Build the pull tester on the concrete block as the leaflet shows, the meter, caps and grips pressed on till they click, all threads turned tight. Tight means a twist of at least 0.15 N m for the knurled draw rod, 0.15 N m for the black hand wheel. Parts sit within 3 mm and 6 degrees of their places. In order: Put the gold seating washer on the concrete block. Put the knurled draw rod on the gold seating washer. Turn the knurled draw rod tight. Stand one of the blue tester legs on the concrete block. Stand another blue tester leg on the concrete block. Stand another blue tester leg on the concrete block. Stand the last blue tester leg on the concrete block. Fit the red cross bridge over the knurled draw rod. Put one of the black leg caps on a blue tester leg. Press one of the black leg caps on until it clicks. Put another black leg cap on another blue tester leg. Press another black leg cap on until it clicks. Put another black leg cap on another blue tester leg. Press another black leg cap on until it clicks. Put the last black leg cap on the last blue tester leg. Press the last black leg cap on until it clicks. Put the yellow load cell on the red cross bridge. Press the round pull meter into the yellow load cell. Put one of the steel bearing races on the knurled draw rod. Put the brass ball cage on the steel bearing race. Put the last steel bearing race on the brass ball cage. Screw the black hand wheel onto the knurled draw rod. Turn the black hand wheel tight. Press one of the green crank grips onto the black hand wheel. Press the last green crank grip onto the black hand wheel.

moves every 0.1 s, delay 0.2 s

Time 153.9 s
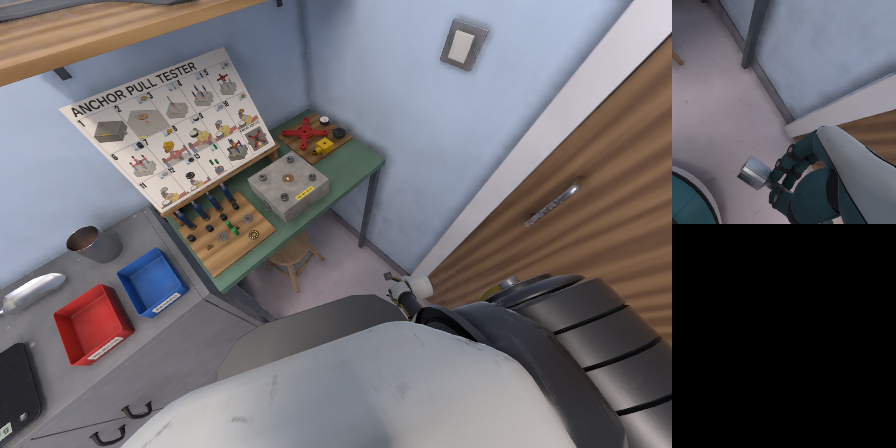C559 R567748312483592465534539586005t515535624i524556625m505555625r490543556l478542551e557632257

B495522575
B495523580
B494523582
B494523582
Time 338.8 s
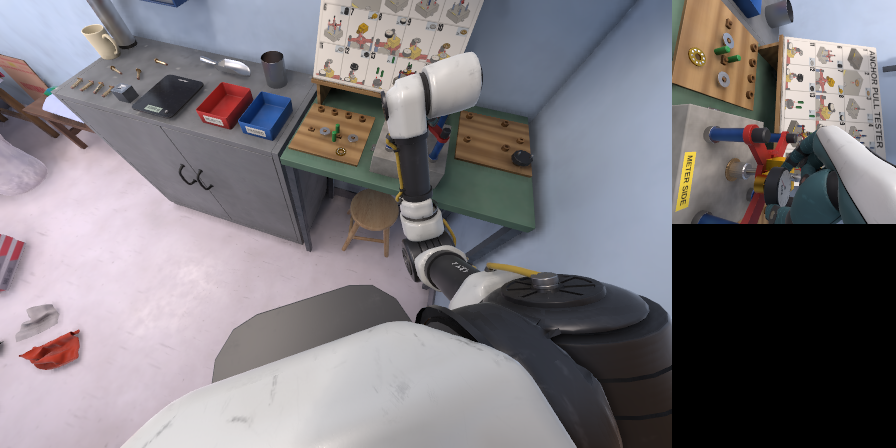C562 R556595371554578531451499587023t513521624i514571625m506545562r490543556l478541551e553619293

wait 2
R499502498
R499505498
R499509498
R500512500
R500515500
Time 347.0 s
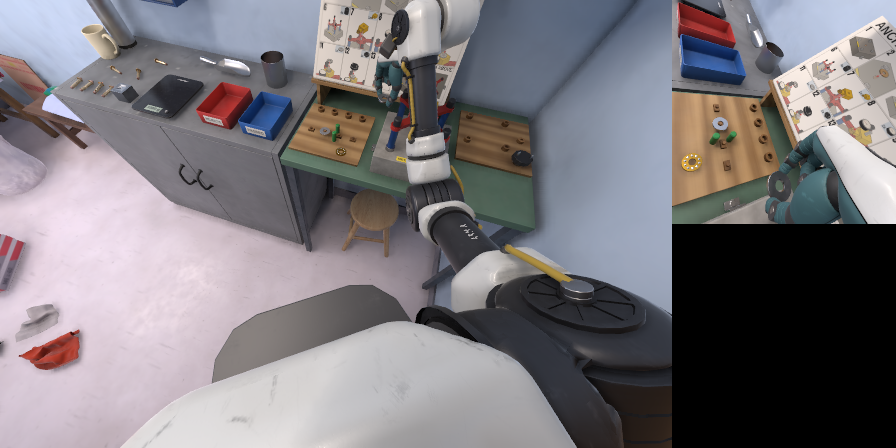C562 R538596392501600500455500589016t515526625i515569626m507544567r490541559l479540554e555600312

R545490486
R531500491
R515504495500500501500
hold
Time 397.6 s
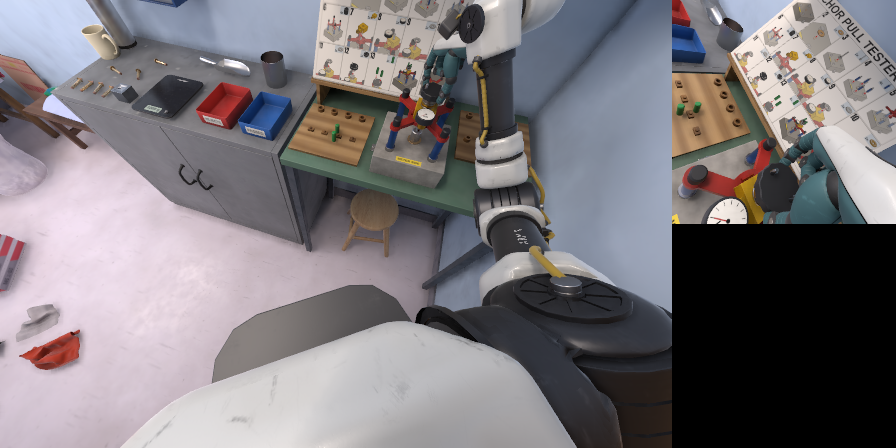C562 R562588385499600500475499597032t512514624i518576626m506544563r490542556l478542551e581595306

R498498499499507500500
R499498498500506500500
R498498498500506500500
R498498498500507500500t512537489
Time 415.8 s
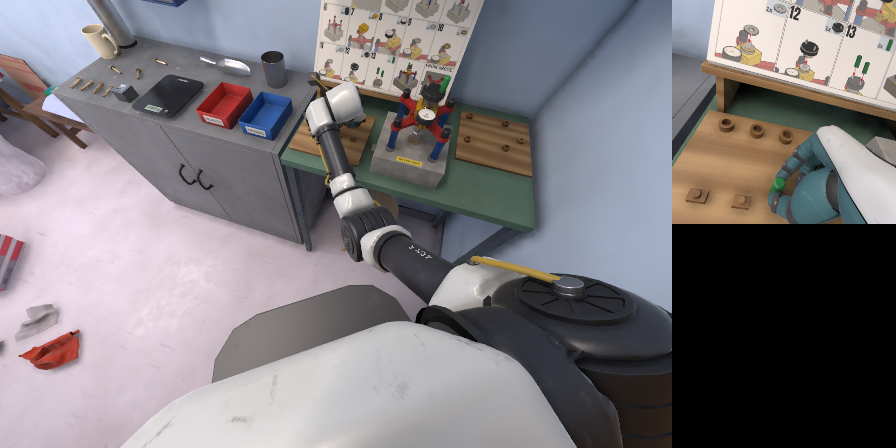C562 R507634407472594519555500584003t515533624i516559625m507543574r490540565l478539559e521609300

Rm500500497r500500497l500501498
Rm500500497
hold
Rm500501498r499501498l500501499
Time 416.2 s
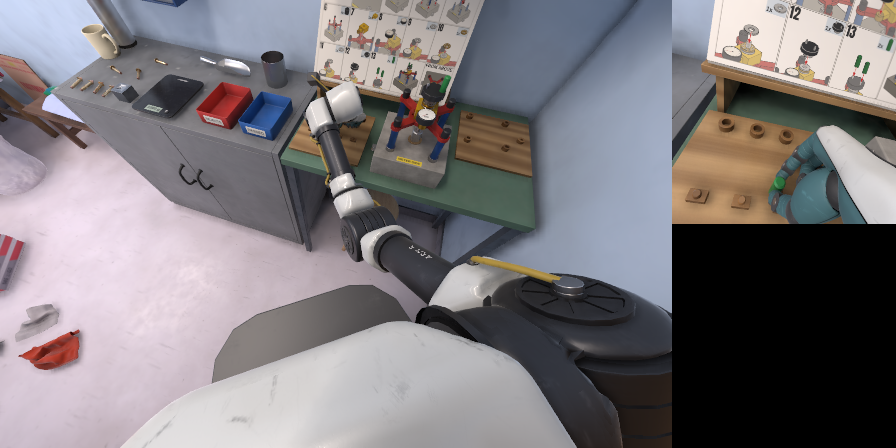C562 R507634407472594519555500584002t515534624i516559626m507543570r490540562l479540555e521609300

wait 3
R500493499
R500483499
R502466499500499500500
R506449497500498500500
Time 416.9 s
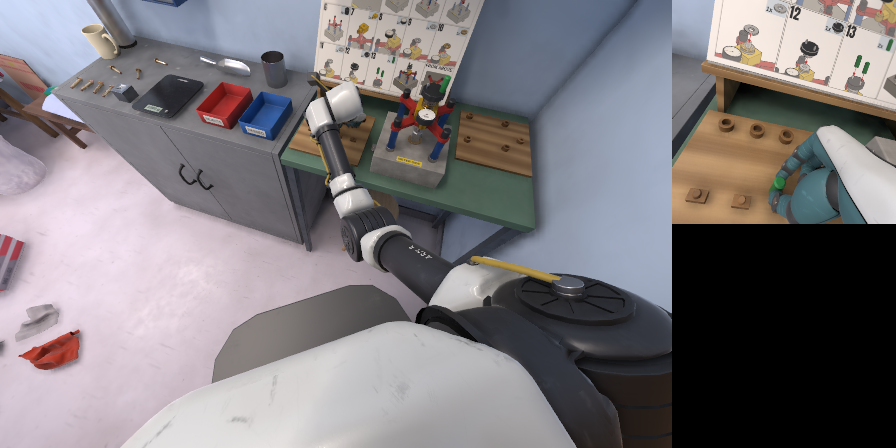C562 R507634407472594519555500584003t515534624i516559626m507544567r490541559l478541554e521609300

R514435496500496500500
R523431493500494500500
R531434491500491500500
R538440488499488500500
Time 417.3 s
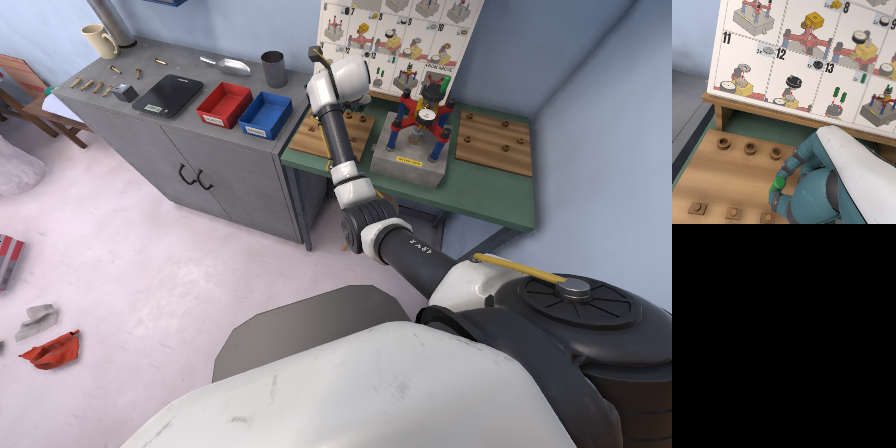C562 R510617407471594518553500585003t515534624i516559626m507544567r490541559l478541554e521605304

R544446485499487500500
R548449483500486500500
R550455479500486501500
R553459476500486501500
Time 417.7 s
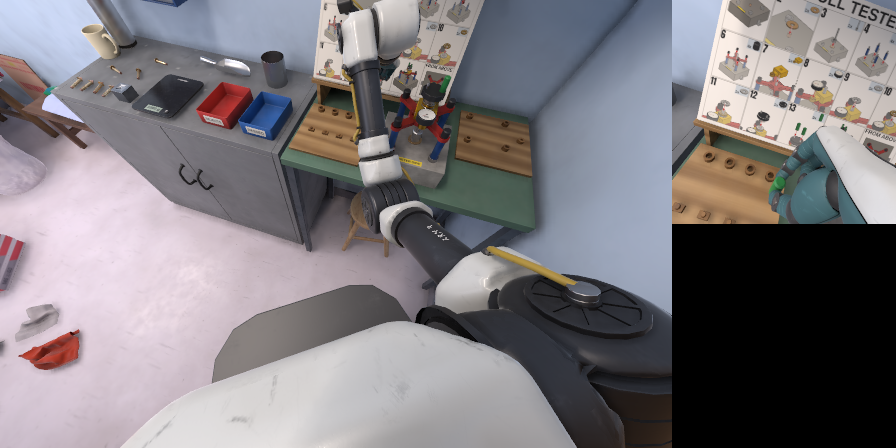C562 R524594403469594514540500592003t515534624i516559626m507544567r490541559l478541554e533600312

R554466473500487501500
R555473471500489500500
R547484474500492500500t502505499m500500499r500501500
R532496481499495500500
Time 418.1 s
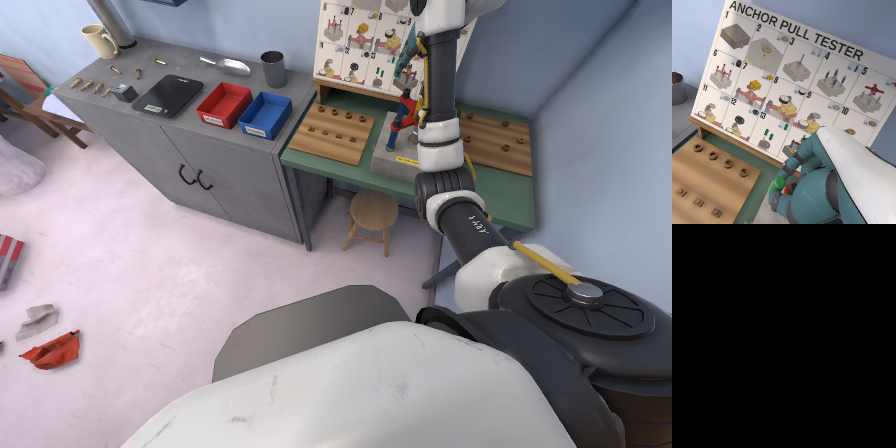C562 R544578394466594508523500597003t515534624i516559626m507544567r490541559l478541554e560595315

R516503489499497500500
hold
hold
hold
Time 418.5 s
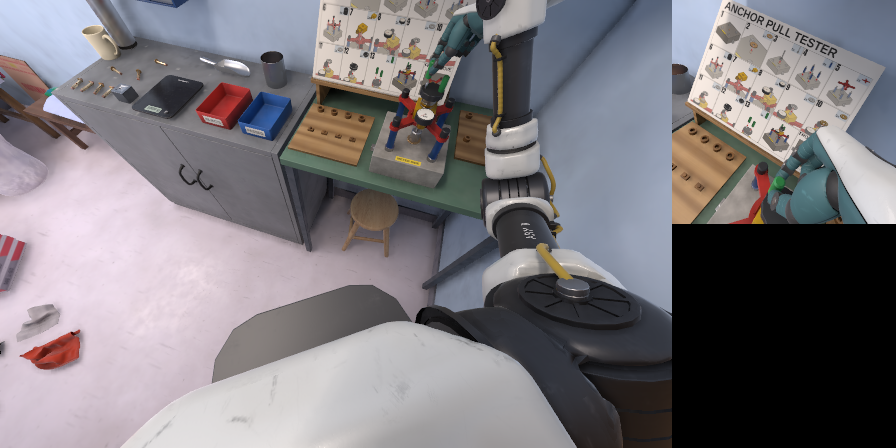C562 R558575387466594505515500599003t516534624i516559626m507545566r490542559l478541554e584590308

R500498499
hold
R500501498501500499500
R499503497502500498500
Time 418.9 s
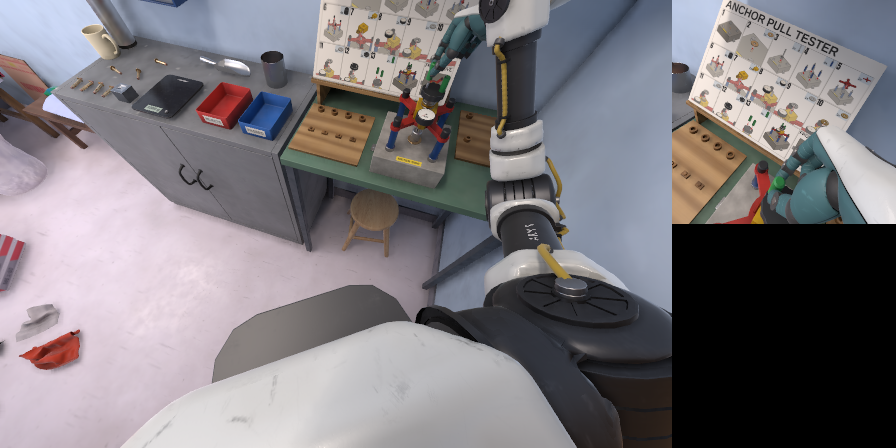C562 R558576387466594505514500599003t516534624i516559626m507545566r490542559l478541554e586590307

R499505497502500498500
R499506498t499505499
R499508499
R499508499
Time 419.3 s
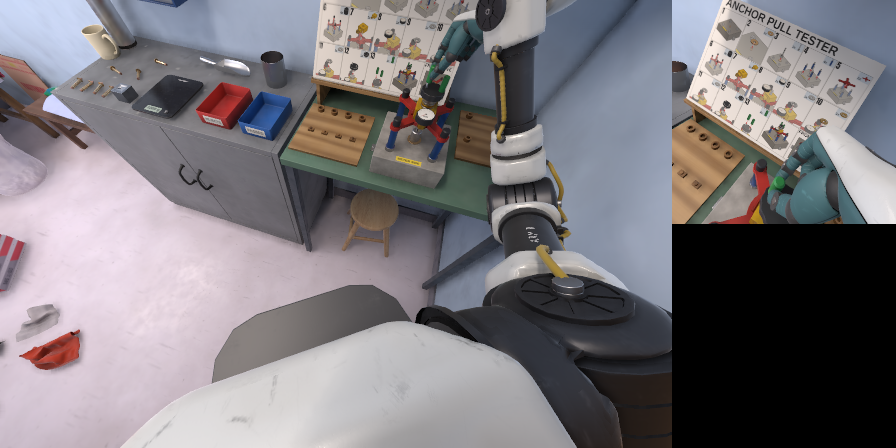C562 R559577386468594506514498599003t516534624i516559626m507545566r490542559l478541554e587591306

hold
R499500499
hold
hold
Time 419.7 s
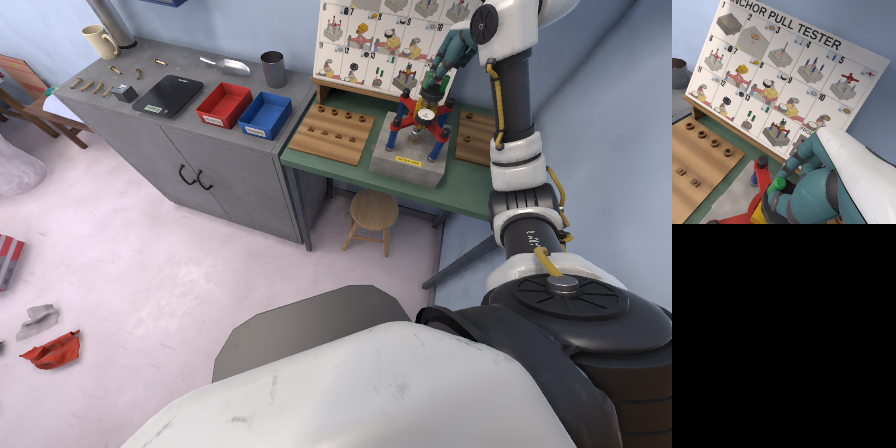C562 R559581386468594507514498599003t515534624i516559626m507544566r490542559l478541554e588593304

hold
R499501499t501509497i501491497
R499504499t502521492i503479491m500500501
R499508499t504533484i506467482m499500500
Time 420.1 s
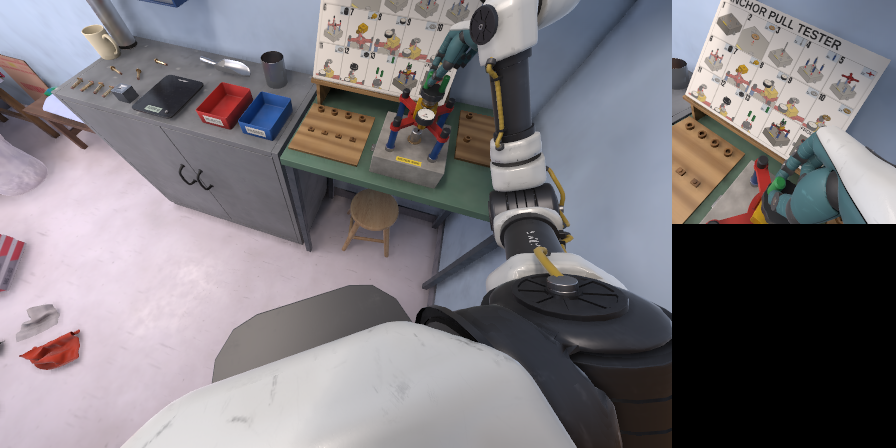C562 R559581386468594507514498599003t515534624i516559626m507544566r490542559l478541554e588593304

R500511499t504538480i508463478m500500498r500501498l500500499
R499514499t504537480l500500498
R499517500i508463477m500500497r500501497
R499517500l500501498
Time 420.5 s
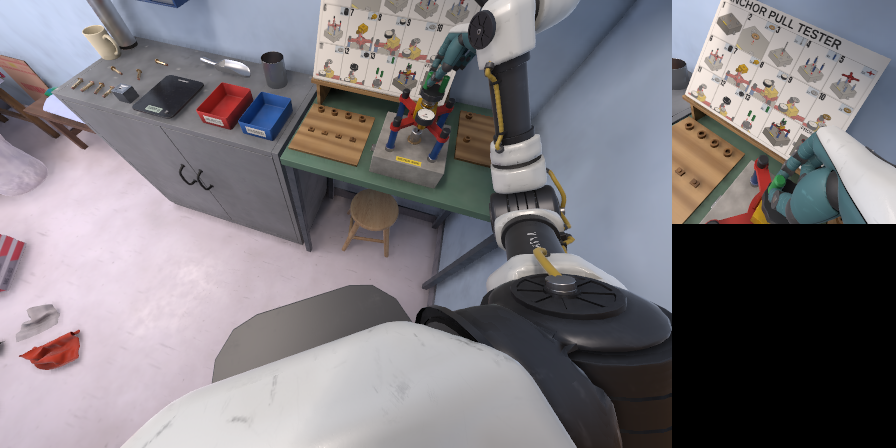C562 R559582387468594508514497599000t517536624i516558625m506545566r490542559l478541554e589593303

R499516501
R499511501
R499505501
R499501501
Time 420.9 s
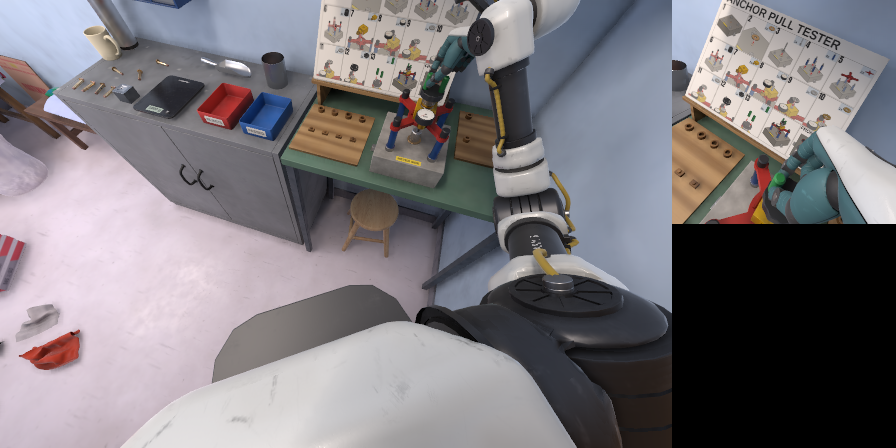C562 R559582387467594509514496599000t518537623i516559625m506545563r490543556l478542551e590594303

R499498501
R499498500
R499498500
hold
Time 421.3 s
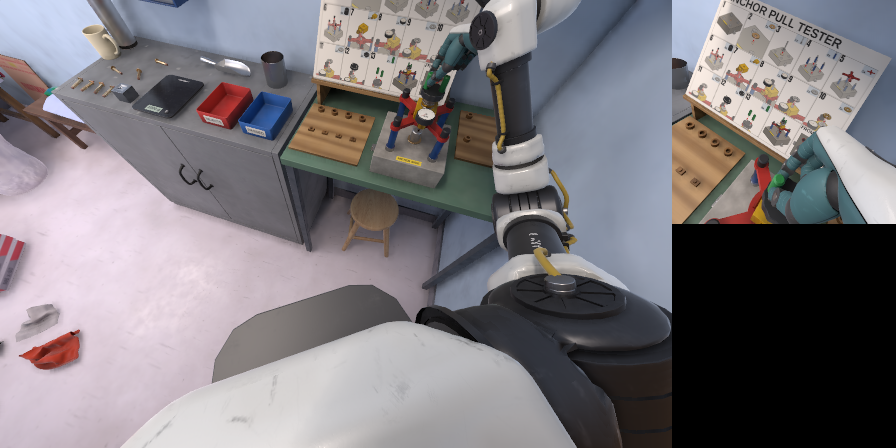C562 R559582386468594507514498599000t517537623i516558625m506545563r490543556l478542551e589593303

hold
R499498499
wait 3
Rt502524490i504476489
Rt500504499i500496499
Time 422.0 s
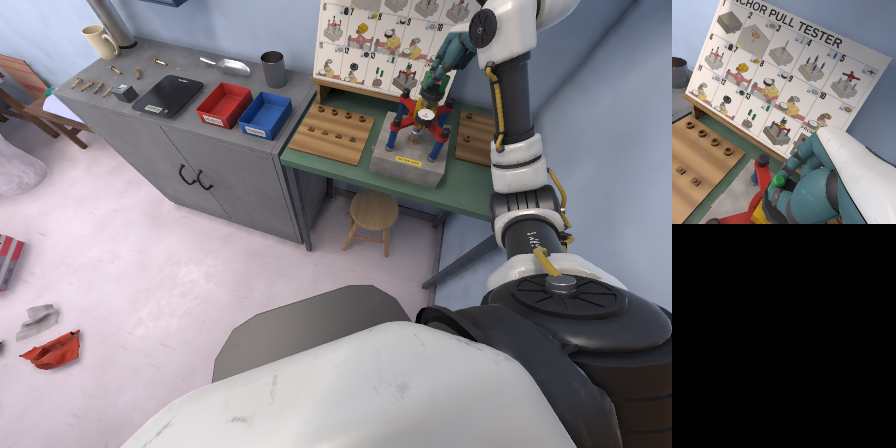C562 R559582386468594506514498599000t517537623i516558625m506545563r490543556l478542551e588593303

R499498500t500498500i499502500
Rt500497500i499504500
Rt499492500i499508500m500500502r500499501l500499501
Rt499479500i499521500m500499505r500498504l500500503
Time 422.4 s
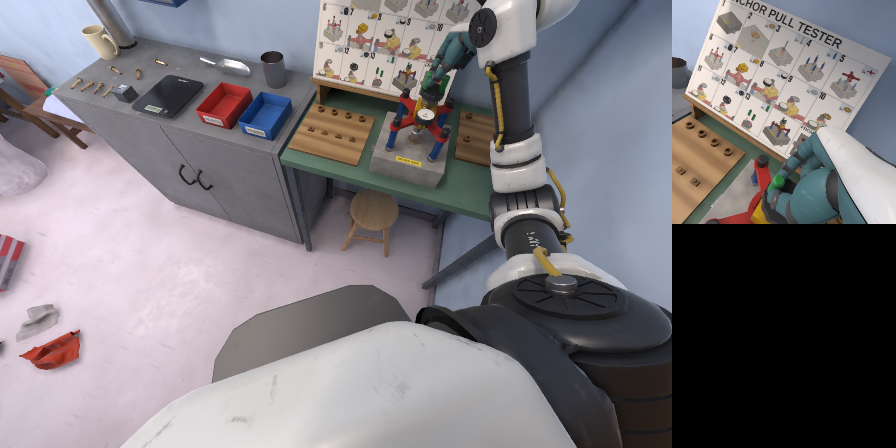C562 R558581386468594506514498599004t517534624i516560625m506545563r490543556l478542551e588593303

Rt499474500i500522500m500499504l500499504
Rt499482500i500516500m500499507r500499507l501498506
Rt499493500m500500506
Rm500500505r500500504l501499502
